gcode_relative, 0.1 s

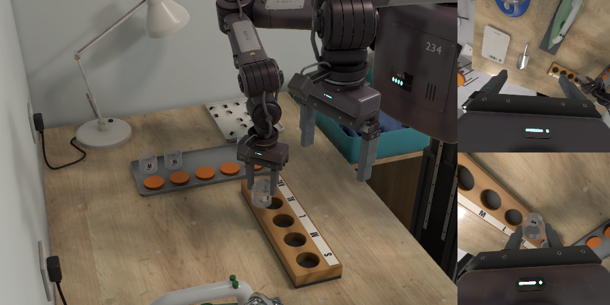R 384 -202 919, 0 0 -100, 47 -88 0, 47. L 558 178 1269, 0 0 -100, 0 -100 0, 110. Base. Camera 1148 722 1774, -49 -68 -53, -81 59 -1

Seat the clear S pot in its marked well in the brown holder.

T1 G91 G1 X3.0 Y23.6 Z0.0 A0.0 B0.0 C1.6 S43.6
